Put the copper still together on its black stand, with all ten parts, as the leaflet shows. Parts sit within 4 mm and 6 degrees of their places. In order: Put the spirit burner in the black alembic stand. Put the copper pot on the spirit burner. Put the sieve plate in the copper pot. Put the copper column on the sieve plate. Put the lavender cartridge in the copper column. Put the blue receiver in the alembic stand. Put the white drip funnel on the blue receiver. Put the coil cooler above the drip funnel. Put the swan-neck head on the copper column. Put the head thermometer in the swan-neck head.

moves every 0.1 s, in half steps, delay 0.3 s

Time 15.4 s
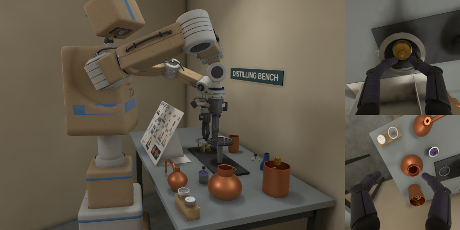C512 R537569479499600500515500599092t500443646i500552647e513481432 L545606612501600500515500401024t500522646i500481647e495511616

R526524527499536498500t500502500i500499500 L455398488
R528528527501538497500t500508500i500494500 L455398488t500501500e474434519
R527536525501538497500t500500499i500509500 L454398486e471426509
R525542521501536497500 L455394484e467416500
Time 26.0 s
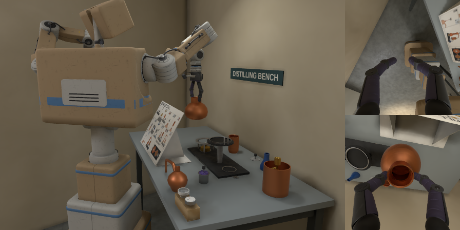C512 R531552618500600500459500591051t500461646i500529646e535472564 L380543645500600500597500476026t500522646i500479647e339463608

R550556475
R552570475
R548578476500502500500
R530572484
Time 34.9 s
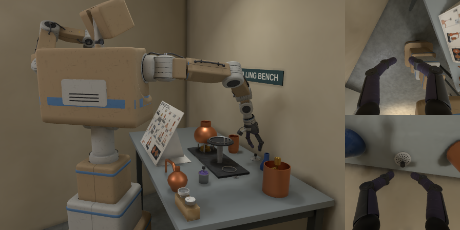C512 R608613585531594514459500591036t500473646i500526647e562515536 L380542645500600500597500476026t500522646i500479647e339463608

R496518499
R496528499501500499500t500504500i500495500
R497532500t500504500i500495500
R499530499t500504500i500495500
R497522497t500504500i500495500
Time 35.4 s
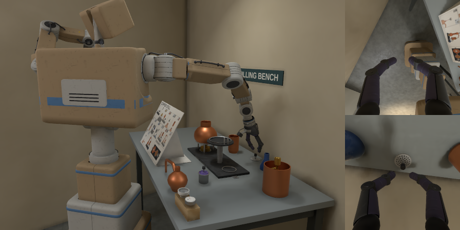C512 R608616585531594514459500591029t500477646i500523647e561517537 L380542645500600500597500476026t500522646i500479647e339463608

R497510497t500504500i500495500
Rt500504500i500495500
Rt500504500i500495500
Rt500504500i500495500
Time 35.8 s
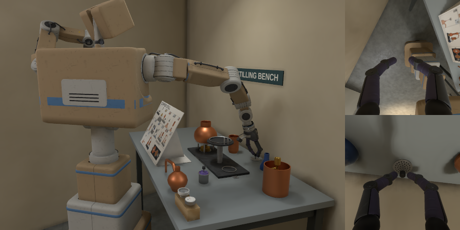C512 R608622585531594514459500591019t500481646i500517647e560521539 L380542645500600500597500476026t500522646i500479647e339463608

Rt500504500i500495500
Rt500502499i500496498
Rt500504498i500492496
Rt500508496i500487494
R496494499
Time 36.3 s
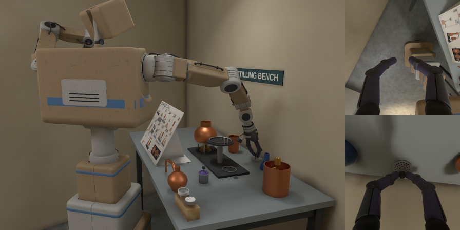C512 R608622585531594514459500591010t500486646i500513647e560521539 L380542645500600500597500476026t500522646i500479647e339463608

R496480499t500509497
R496462499499498499500t500508497
R492432500499494499500
R486408504500488500500
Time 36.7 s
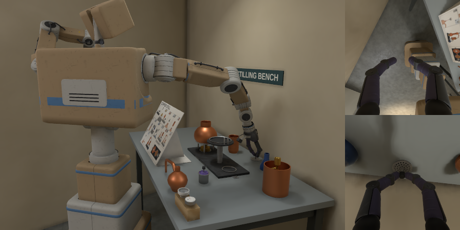C512 R608622585531594514459500591009t500486645i500511646e560521539 L380542645500600500597500476026t500522646i500479647e339463608

R475394510500484500500
R460392518500482500500
R445396526500480500500
R434404529499476501500
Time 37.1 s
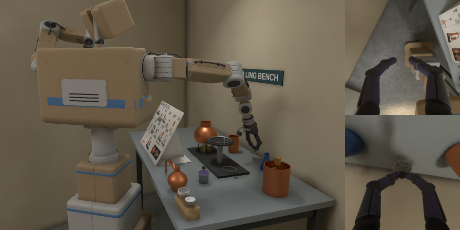C512 R607611585531594515455500589008t500486646i500512646e562514534 L380542645500600500597500476026t500522646i500479647e339463608

R425416532499476501500
R418426537499476501500
R410432540500476500500e495470520
R404442540500476500500e493468532
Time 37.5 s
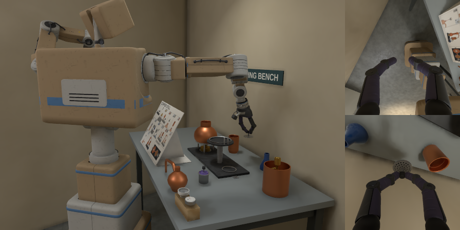C512 R597590590529594520443500582008t500486646i500512646e564506526 L380542645500600500597500476026t500522646i500479647e339463608

R400448542499474501500
R396456541499476501500
R393462541499478501500e484462550
R394470540499480501500e478454558
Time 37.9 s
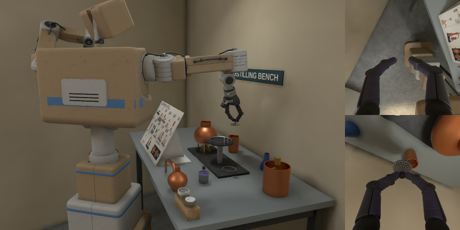C512 R579577598525593525430500571008t500486646i500512646e563501528 L380542645500600500597500476026t500522646i500479647e339463608

R403478536499482501500e475458558
R411486530500484500500e476472554
R437498519
R464510508500494500500
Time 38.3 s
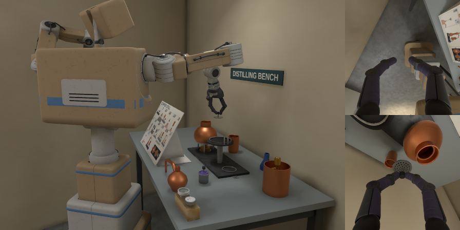C512 R558569607521594528419500559008t500486646i500512646e560493538 L380542645500600500597500476026t500522646i500479647e339463608

R485518502
R496520499
R499514499500500503500
R499506499
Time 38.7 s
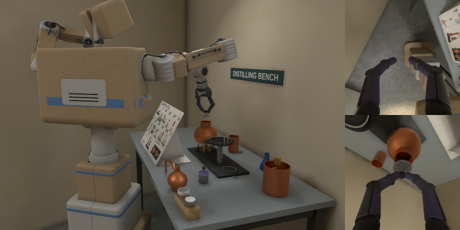C512 R545569611519594529415501553008t500486646i500512646e556490546 L380543645500600500597500476026t500522646i500479647e339463608

R499502499
R500500497
hold
R497498497
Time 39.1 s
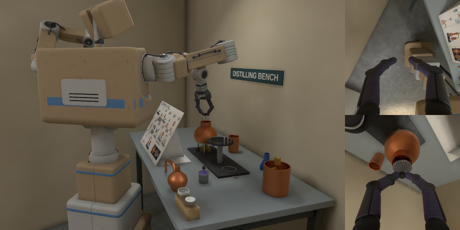C512 R544573611518594529415500552008t500486646i500512646e557492547 L380542645500600500597500476026t500522646i500479647e339463608

hold
hold
hold
R500500497501500499500
R500504497501502499500
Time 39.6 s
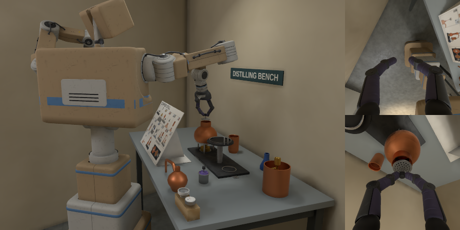C512 R544573611518594529415500552008t500486646i500512646e557492547 L380542645500600500597500476026t500522646i500479647e339463608

R500508497
R499508499
R499508499
R500508497
R500508497
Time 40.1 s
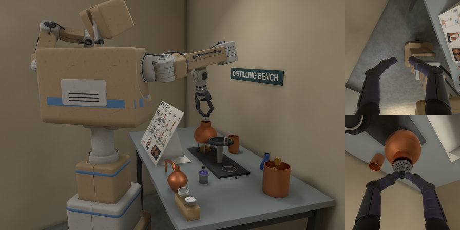C512 R544575611518594530415500553008t500486646i500512646e557493547 L380542645500600500597500476026t500522646i500479647e339463608

R499508499
R499506499
R497508497
R497508497
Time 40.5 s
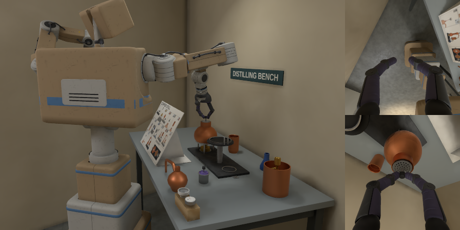C512 R545577611518594529415500553008t500486646i500512646e557494547 L380543645500600500597500476026t500522646i500479647e339463608

R497508497
R499506499
R499508499
R499508499
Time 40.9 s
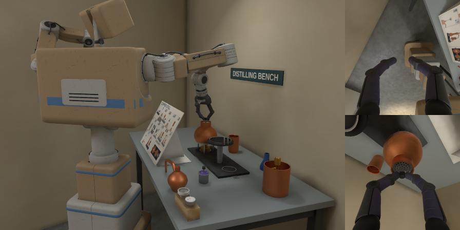C512 R545579611518594529415500553008t500486646i500512646e557495548 L380542645500600500597500476026t500522646i500479647e339463608

R497506497
R497502497
R499496499
R500496497
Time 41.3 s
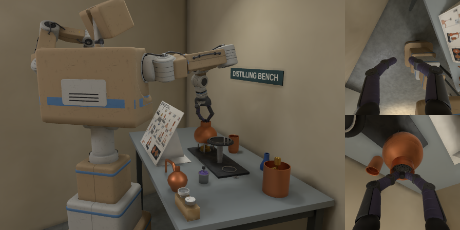C512 R545582611518594529415500553008t500486645i500512646e557496548 L380542645500600500597500476026t500522646i500479647e339463608

hold
hold
hold
hold
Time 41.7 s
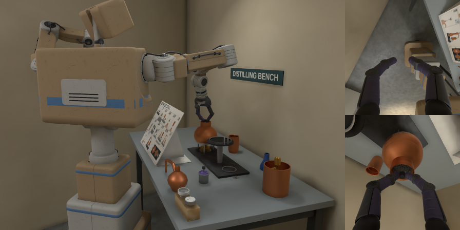C512 R545582611518594530415500553008t500486645i500512646e557496548 L380543645500600500597500476026t500522646i500479647e339463608

Ri500489496
Rt500504499i500495498
R499494499t500499500i500501500
R499488499t500498500i500502500
R499480499t500496500i500503500
R497476497
R497476497i500503500
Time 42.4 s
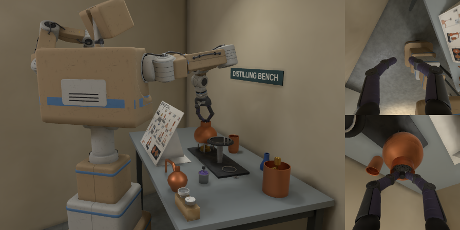C512 R545581611518594529415500553011t500485646i500513647e557496548 L380543645500600500597500476026t500522646i500479647e339463608

Ri500503500
R499492499
hold
hold
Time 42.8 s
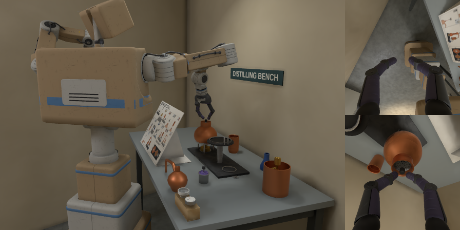C512 R545577611518594530415500553017t500482646i500516647e557495547 L380542645500600500597500476026t500522646i500479647e339463608

hold
hold
R499498499
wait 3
R504490498t500488500i500512500
R513482498t500476500i500524500
R538476499t500471500i500530500
R567478501
R591490504
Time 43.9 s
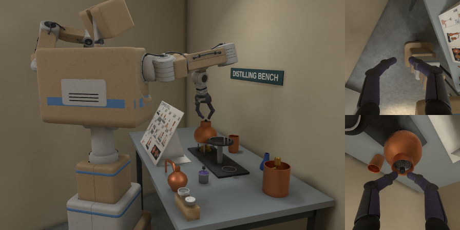C512 R545577611518594529415500553024t500479646i500520647e557494547 L380543645500600500597500476026t500522646i500479647e339463608

R605506503
R603526502
R599544500e502518504
R586562500e498526517
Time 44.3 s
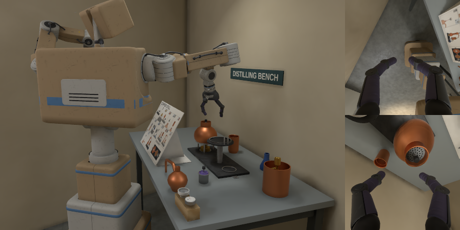C512 R558574612518594529415500553080t500451646i500548647e559495542 L380542645500600500597500476026t500522646i500479647e339463608

R572570498
R548568497
R527556497
R508540500
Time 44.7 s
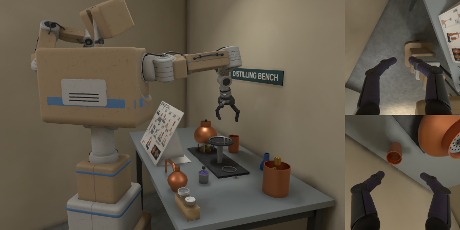C512 R578583613518594529415500553082t500450646i500549647e560499541 L380542645500600500597500476026t500522646i500479647e339463608

R499524499
R496512499
R497506497
R499502499500500500500
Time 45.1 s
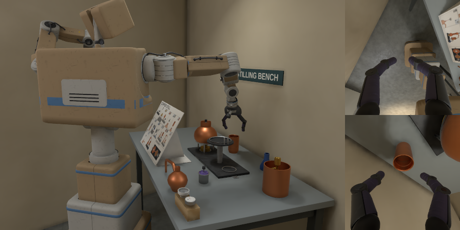C512 R586594613518594529415500553082t500450646i500549647e560505544 L380542645500600500597500476026t500522646i500479647e339463608

R497500500
hold
hold
hold
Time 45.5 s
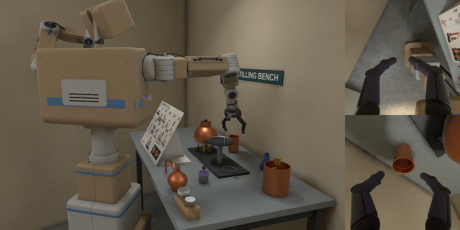C512 R586598613518594529415500553082t500450646i500549647e559507545 L380542645500600500597500476026t500522646i500479647e339463608

hold
R497508497t500506500i500495500
R496518496
R496530496i500495500
R496534499i500495500
R496532499t500501500i500495500
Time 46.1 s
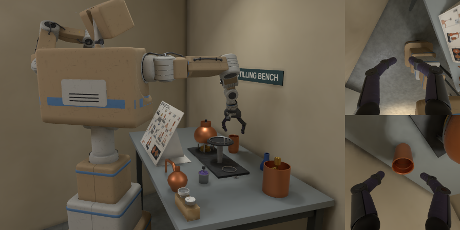C512 R586599613518594529415500553080t500452646i500549647e559507545 L380542645500600500597500476026t500522646i500479647e339463608

R496522499t500504500i500495500
R497510497t500505500i500495500
Rt500505500i500495500
Rt500505500i500495500
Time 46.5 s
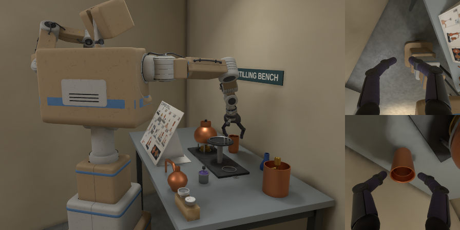C512 R585606613518594529415500553069t500456646i500542647e558511547 L380542645500600500597500476026t500522646i500479647e339463608

Rt500505500i500495500
Rt500505500i500495500
Rt500501500i500499500
Rt500506499i500490498
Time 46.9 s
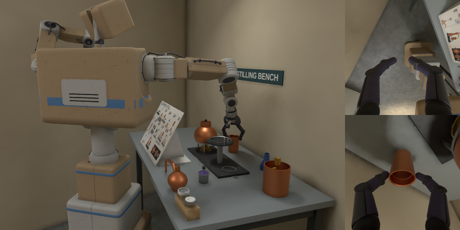C512 R585608613518594529415500553056t500463646i500536647e558512547 L380542645500600500597500476026t500522646i500479647e339463608

R499496499499498499500t500512498i500481496
Rt500516497i500476494
R497496497500500500500t500516496
Rt500517496i500476494
R497494497
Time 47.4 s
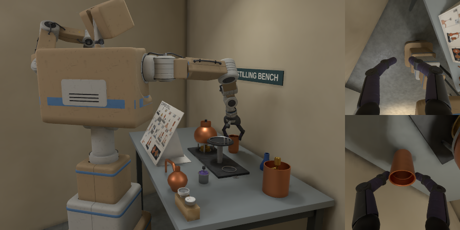C512 R585608613518594529415501552052t500465646i500534646e558512547 L380542645500600500597500476026t500522646i500479647e339463608

R499480499
R497460500
R493428499
R486404498e506448484
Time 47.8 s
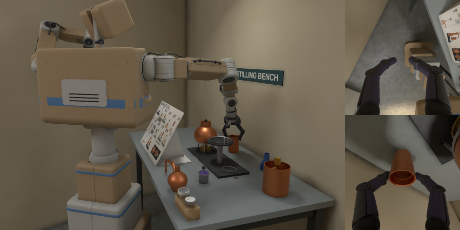C512 R585608613518594529415500552051t500466646i500534646e558512547 L380542645500600500597500476026t500522646i500479647e339463608

R480388498
R470382500
R459384498
R449388497
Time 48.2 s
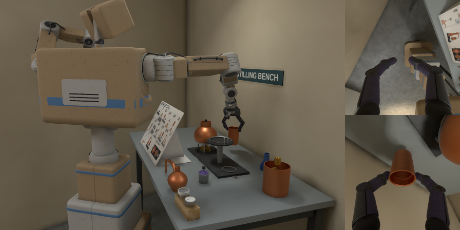C512 R584593613518594529415500552051t500466646i500534646e560506544 L380542645500600500597500476026t500522646i500479647e339463608

R436396496
R425402497e488454508
R413412498e481440512
R405426495e474432514
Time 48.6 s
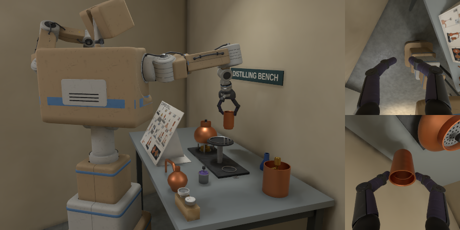C512 R576570613518594530415500552051t500466646i500534646e560495539 L380542645500600500597500476026t500522646i500479647e339463608

R396446493e471436517
R400470491e471450523
R423496493e480472522
R452514494
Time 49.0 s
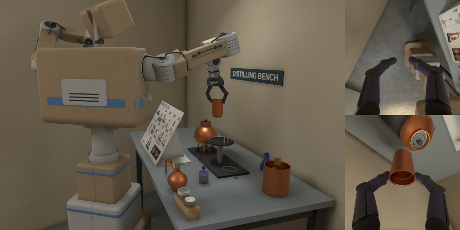C512 R558554612518594530415500552051t500466646i500534646e557484540 L380543645500600500597500476026t500522646i500479647e339463608

R477524496
R491522498
R498516496
R498508496
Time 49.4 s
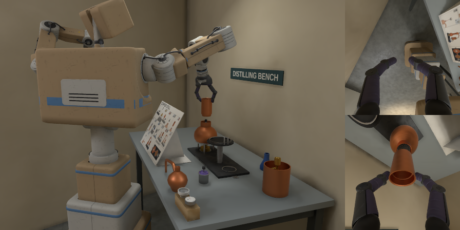C512 R545554611519594529415501552051t500466646i500534646e553478543 L380543645500600500597500476026t500522646i500479647e339463608

R497502497
R496500499
hold
hold
